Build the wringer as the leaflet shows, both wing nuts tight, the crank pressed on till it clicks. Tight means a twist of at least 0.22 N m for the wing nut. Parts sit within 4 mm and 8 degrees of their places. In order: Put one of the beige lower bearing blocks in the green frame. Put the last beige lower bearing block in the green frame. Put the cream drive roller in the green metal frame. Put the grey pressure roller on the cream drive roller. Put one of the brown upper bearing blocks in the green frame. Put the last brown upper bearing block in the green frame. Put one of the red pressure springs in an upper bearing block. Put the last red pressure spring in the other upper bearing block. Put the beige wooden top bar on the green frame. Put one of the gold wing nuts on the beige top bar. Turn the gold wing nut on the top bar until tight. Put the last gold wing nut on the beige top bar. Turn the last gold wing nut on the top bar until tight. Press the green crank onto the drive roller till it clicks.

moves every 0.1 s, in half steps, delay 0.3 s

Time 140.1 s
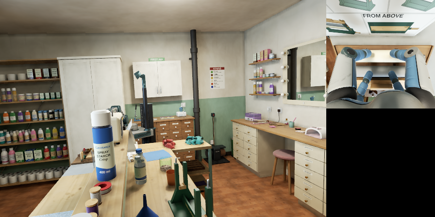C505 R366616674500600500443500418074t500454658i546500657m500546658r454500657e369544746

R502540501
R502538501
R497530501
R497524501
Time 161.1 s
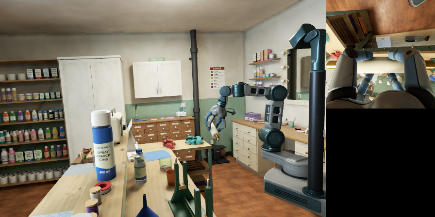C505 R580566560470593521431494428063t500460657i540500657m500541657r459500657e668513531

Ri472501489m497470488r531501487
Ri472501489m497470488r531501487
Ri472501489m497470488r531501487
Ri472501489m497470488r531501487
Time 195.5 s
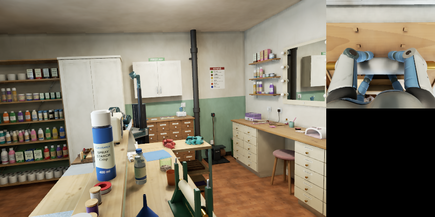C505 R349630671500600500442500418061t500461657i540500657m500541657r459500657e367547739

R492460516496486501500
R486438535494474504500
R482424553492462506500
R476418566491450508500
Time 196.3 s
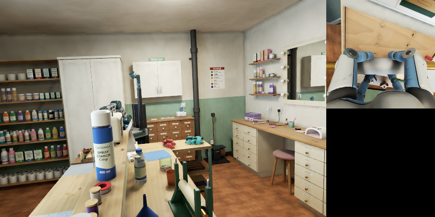C505 R344612683497600492473491404061t500461657i540500657m500541657r459500657e369531752

R468416582492440516500
R468418582494440517500e530472588
R468418582496440520500
R469416580495440521500
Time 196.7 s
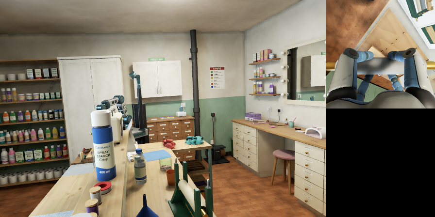C505 R337595700492598482519483403061t500461657i540500657m500541657r459500657e373518773

R470418578497442522500
R470426572497448522500
R475436563497456520500
R480452546499468515500
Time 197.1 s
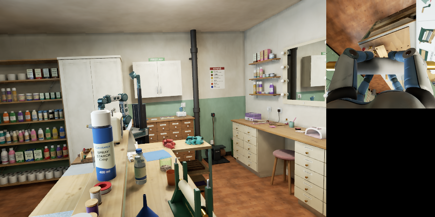C505 R331578717488595472560485422061t500461657i540500657m500541657r459500657e379513792

R489470528499480508500
R494484513
R496492505500498500500
hold
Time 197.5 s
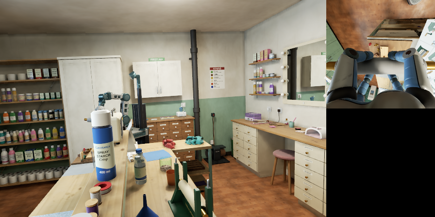C505 R326567728485593467582493443061t500461657i540500657m500541657r459500657e384513802

R500498500
hold
B497500498
B492500493
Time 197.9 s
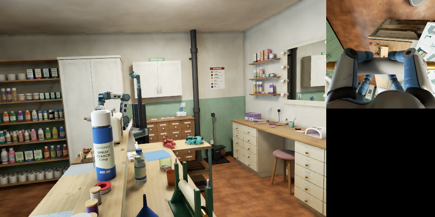C505 R325566729485593466583493445061t500461657i540500657m500541657r459500657e384514802

B486500488
B480500483
B475500479
B469501475
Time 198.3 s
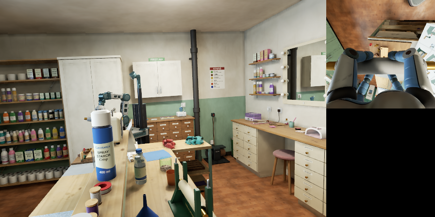C505 R326566731484593466582493444061t500461657i540500657m500541657r459500657e385514803

R499496502 B464501470
B459501467
B454502464
R501496503 B449502459
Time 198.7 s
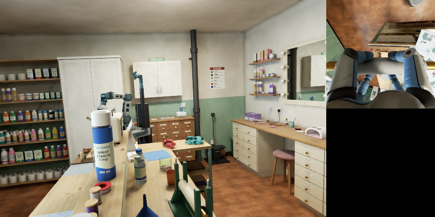C505 R326566744482593468578493438061t500461657i540500657m500541657r459500657e390514811

B445502457
R501496503 B442502454
B438503450
B435503447
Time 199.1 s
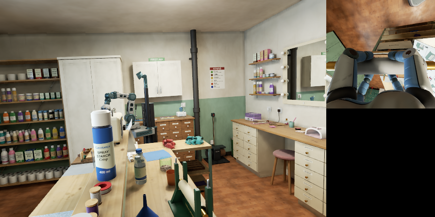C505 R330566766479593470571493429061t500461657i540500657m500541657r459500657e400514824

B433503446
B431504445
B428504443
B427504443
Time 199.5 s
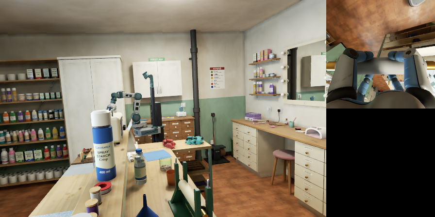C505 R339566793474593473559493419061t500461657i540500657m500541657r459500657e416514839

B427504443
B427504441
B427504442
B427504442
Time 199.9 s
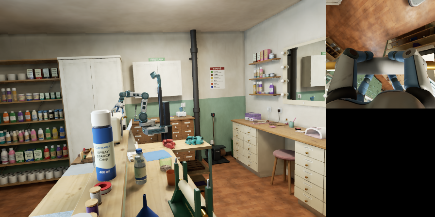C505 R354566823470593478544493410061t500461657i540500657m500541657r459500657e438514854

B428504443
B430504444
B432504446
B434504449
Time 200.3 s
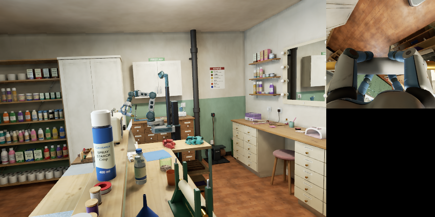C505 R374566849466593484527493404061t500461657i540500657m500541657r459500657e463514865

B437503451
B441503454
B445503456
B448503459
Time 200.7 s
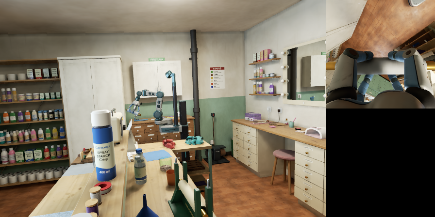C505 R397566870464593490511493401061t500461657i540500657m500541657r459500657e488514872

Rt500517494m499470487 B452502464
B458502468
Rm499470487 B463502471
Rm499470488 B468502475
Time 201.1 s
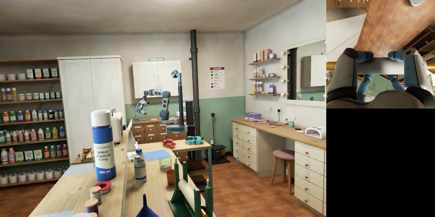C505 R418566884463593495497493400061t500461657i540500657m500541657r459500657e509514874

B473501481
R501498498 B478501486
R499498497 B484501490
B490501493
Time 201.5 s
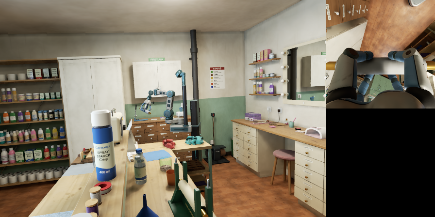C505 R433566892463593498488493401061t500461657i540500657m500541657r459500657e523514873

hold
hold
hold
hold
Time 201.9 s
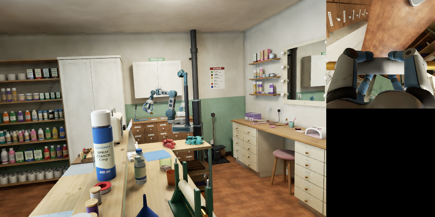C505 R438566894463593499486493401061t500461657i540500657m500541657r459500657e529514872

hold
hold
hold
hold
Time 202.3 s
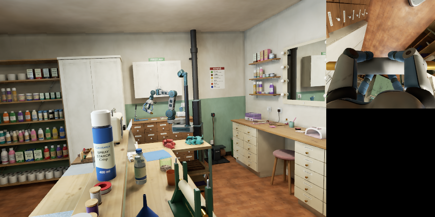C505 R438566893463593499486493401061t500461657i540500657m500541657r459500657e529514872

hold
Rm499470488 B500500500
Rm499470488 B498500499
Rm499470488 B495500497
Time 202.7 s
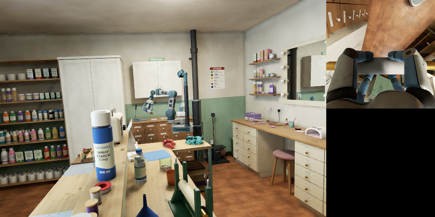C505 R438566894463593499485493401061t500461657i540500657m500541657r459500657e529514872

Rm499470488 B492500495
Rm499470488 B489500493
Rm499470488 B485500491
Rm499470488 B481500489
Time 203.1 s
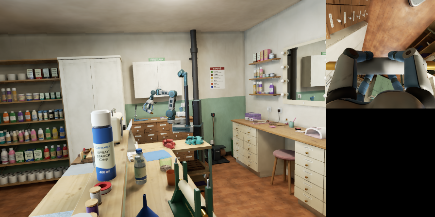C505 R439566895463593500484493401061t500461657i540500657m500541657r459500657e530514872

Rt500517495m499470488 B478500488
Rm499470488 B475500485
Rm499470488 B471500482
Rm499470488r529500488 B467500480
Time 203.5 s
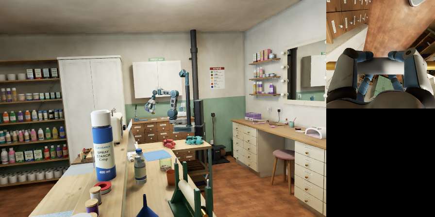C505 R446566898463593501480493402061t500461657i540500657m500541657r459500657e535514872

Rm499470488 B465500477
R502496501m499470488 B462500474
Rm499470488 B459501471
Rm499470488 B455501468
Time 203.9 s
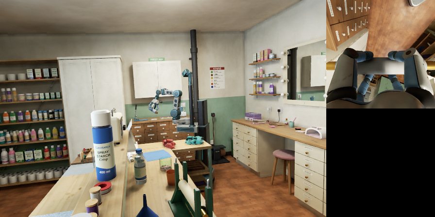C505 R459566901463593503474493404061t500461657i540500657m500541657r459500657e546514869

Rm499470488 B452501466
Rm499470488 B450501464
Rm499470488 B448501461
Rm499470488 B445502459
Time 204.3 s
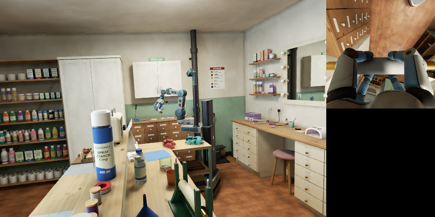C505 R478566904464593507465493407061t500461657i540500657m500541657r459500657e560514865

Rm499470488 B443502456
Rm499470488 B440502455
R502496501m499470488 B438502455
Rm499470488 B436503452
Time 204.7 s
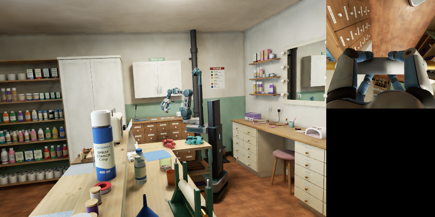C505 R502566906465593511454493411061t500461657i540500657m500541657r459500657e579514857

Rm499470488 B434503450
Rm499470488 B433503450
Rm499470488 B431503450
Rm499470488 B429503447
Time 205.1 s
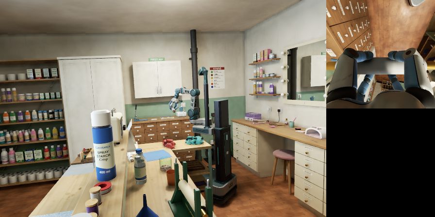C505 R531566906467593516442493419061t500461657i540500657m500541657r459500657e599514846

Rm499470488 B428504446
Rm499470488 B428504445
R500498500m499470488 B427504446
Rm499470488 B425504447
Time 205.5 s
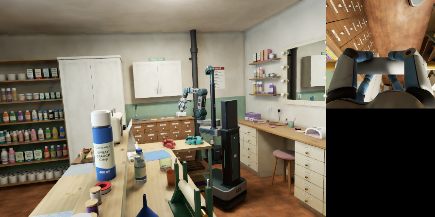C505 R561566899470593521430493429061t500461657i540500657m500541657r459500657e619514830

Rm499470488 B425504445
Rm499470488 B425504445
Rm499470488 B424504444
Rm499470488 B424504444
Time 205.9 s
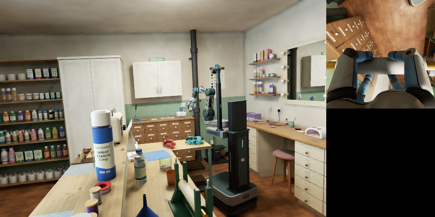C505 R593566887474593526419493442061t500461657i540500657m500541657r459500657e638514810

Rm499470488 B424504444
Rm499470488 B424504445
Rm499470488 B425504445
Rm499470488 B426505445
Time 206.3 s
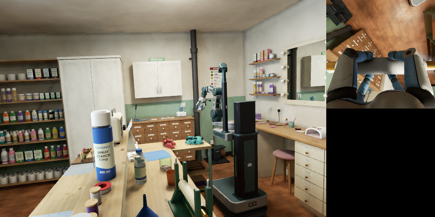C505 R622566870478593530410493457061t500461657i540500657m500541657r459500657e653514786

Rm499470488 B426505445
Rm499470488 B427504448
Rm499470488 B428504450
Rm499470488 B429504450
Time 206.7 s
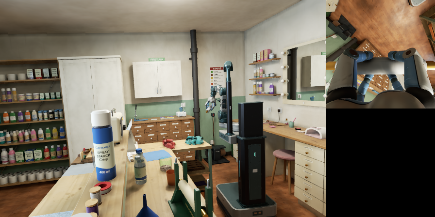C505 R649566848484593534404493473061t500461657i540500657m500541657r459500657e665514760

Rm499470488 B431504450
Rm499470488 B432503453
Rm499470488 B434503454
Rm499470488 B436503455
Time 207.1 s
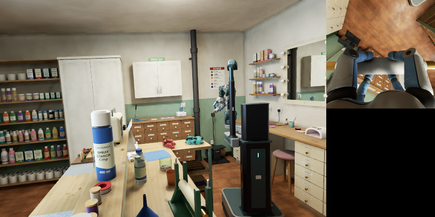C505 R669566823490593536401493489061t500461657i540500657m500541657r459500657e671514733

Ri472499489m499470488r529499489 B438503456
Ri472499489m499470488r529499489 B440503458
Ri472499489m499470488r529499489 B442502460
Ri472499489m499470488r529499489 B444502462
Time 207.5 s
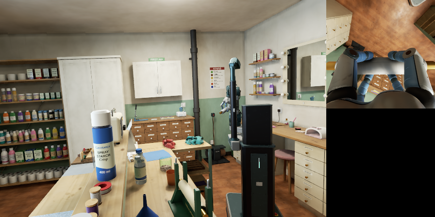C505 R685566798495593537400493504061t500461657i540500657m500541657r459500657e672514708

Ri472499489m499470488r529499489 B447502463
Ri472499489m499470488r529499489 B449502464
Ri472499489m499470488r529499489 B452501468
Ri472499489m499470488r529499489 B455501470
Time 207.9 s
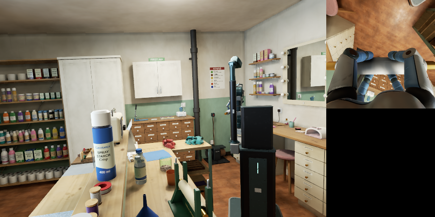C505 R694566774500593537402493517061t500461657i540500657m500541657r459500657e671514686

Ri472499489m499470488r529499489 B458501470
R500498500i472499489m499470488r529499489 B461501471
Ri472499489m499470488r529499489 B464501475
Ri472499489m499470488r529499489 B467501477
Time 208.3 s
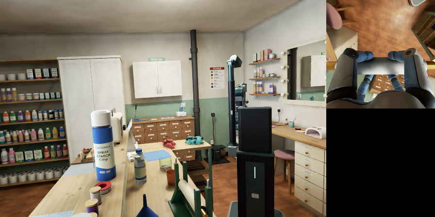C505 R700566753504593537404493527061t500461657i540500657m500541657r459500657e667514668

Ri472499489m499470488r529499489 B470501480
R500496500i472499489m499470488r529499489 B474500482
Ri472499489m499470488r529499489 B477500485
Ri472499489m499470488r529499489 B480500486
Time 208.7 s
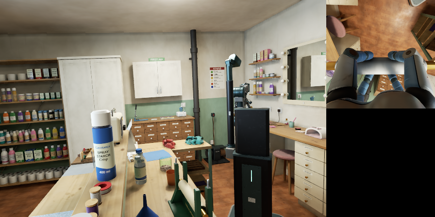C505 R703566738507593537407493535061t500461657i540500657m500541657r459500657e663514655

Ri472499489m499470488r529499489 B484500488
R500498500i472499489m499470488r529499489 B488500491
Ri472499489m499470488r529499489 B491500492
Ri472499489m499470488r529499489 B494500494
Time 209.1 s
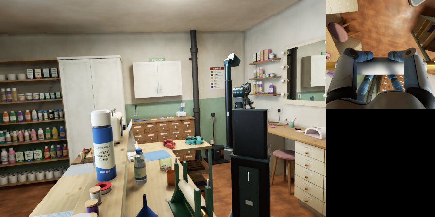C505 R703566728509593536408493539061t500461657i540500657m500541657r459500657e660514646

Ri472499489m499470487r529499488
Ri472499489m499470488r529499489
Ri472499489m499470488r529499489
Ri472499489m499470488r529499489
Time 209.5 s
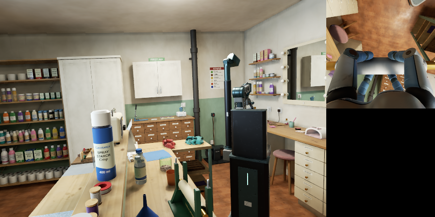C505 R703566725509593536409493541061t500461657i540500657m500541657r459500657e658514643

Ri472499489m499470488r529499489
Ri472499489m499470488r529499489
Ri472499489m499470488r529499489
Ri472499489m499470488r529499489
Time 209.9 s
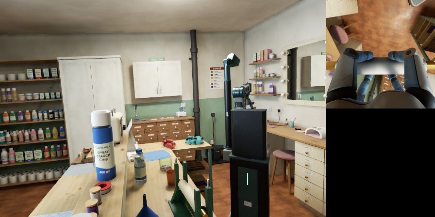C505 R704566725509593536409493541061t500461657i540500657m500541657r459500657e658514643

Ri472499489m499470488r529499489
Ri472499489m499470488r529499489
Ri472499489m499470488r529499489
Ri472499489m499470488r529499489 B499500502
Ri472499489m499470488r529499489 B496500507
Ri472499489m499470488r529499489 B491500515
Ri472499489m499470488r529499489 B487500524
Ri472499489m499470488r529499489 B482499533
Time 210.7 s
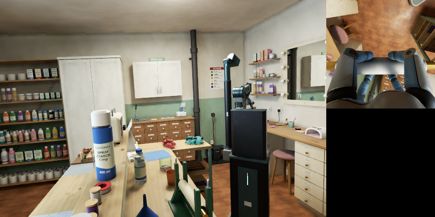C505 R704566725509593536409493541061t500461657i540500657m500541657r459500657e658514643

R498496499i472499489m499470488r529499489 B478499541
Ri472499489m499470488r529499489 B474499546
R497496497i472499489m499470488r529499489 B470498552
Ri472499489m499470488r529499489 B467498559
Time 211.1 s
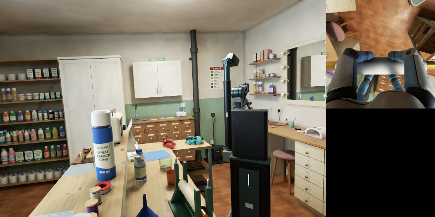C505 R693566722507593536407493535061t500461657i540500657m500541657r459500657e653514638

Ri472499489m499470488r529499489 B464498564
Ri472499489m499470488r529499489 B460497568
R501496498i472499489m499470488r529499489 B457497574
Ri472499489m499470488r529499489 B456496576
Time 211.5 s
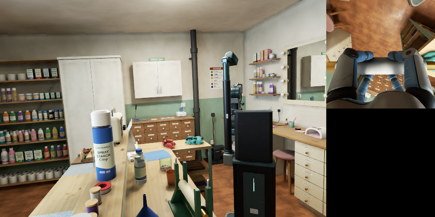C505 R667566714501593537402493520061t500461657i540500657m500541657r459500657e640514624

Ri472499489m499470487r529499488 B454496579
Ri472498489m499470487r529498488 B453496580
Ri472498489m499470488r529498489 B452496580
R501496498i472498489m499470488r529498489 B451496582
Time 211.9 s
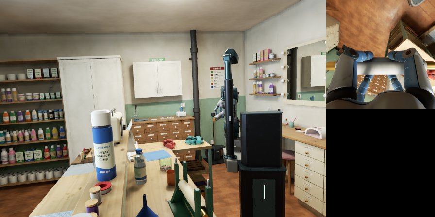C505 R632566696493593536400493499061t500461657i540500657m500541657r459500657e626514602

Ri472498489m499470488r529498489 B451496582
Ri472498489m499470488r529498489 B452496581
Ri472498489m499470488r529498489 B453496579
Ri472498489m499470488r529498489 B454496577
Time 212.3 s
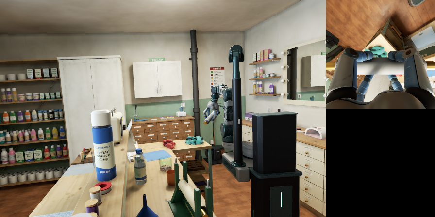C505 R600566666485593534404493474061t500461657i540500657m500540657r459500657e617514574

Ri472498489m499470488r529498489 B456496574
Ri472498489m499470488r529498489 B458496570
Ri472498489m499470488r529498489 B461497565
Ri472498489m499470487r529498488 B464497559
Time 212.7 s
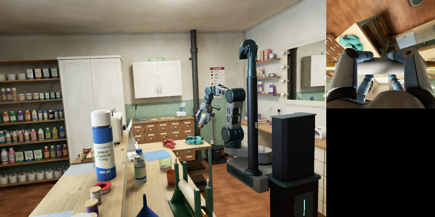C505 R575566630477593529413493451061t500461657i540500657m500540657r459500657e615514544

Ri472498489m499470487r529498488 B467497555
Ri472498489m499470488r529498489 B470498549
R502498501i472498489m499470488r529498489 B474498542
R503498503i472498489m499470488r529498489 B478498535
